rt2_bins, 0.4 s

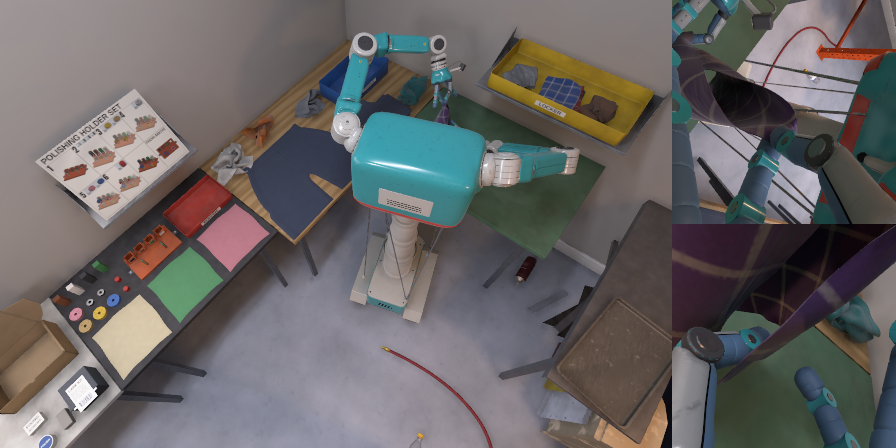R 423 -94 955, 38 86 -34, 92 -40 -1, 26, tips 0 -20 123, 92 0 112, 0 19 123, -93 0 112. L 387 -28 1200, -50 -44 -75, -12 -82 56, 0, tips 0 -2 122, 83 0 119, 0 -8 128, -85 0 117. Base. Camera -792 -85 2350, 40 22 -89, 35 -93 -8

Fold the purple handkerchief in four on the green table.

0 126 129 127 128 128 128 227 128 134 128 128 128 128 128 124 128 128 128 128 128 128 128 128 128 128 255 128 128 128 128 128 128 128 128 128 128 128 128 128 128 128
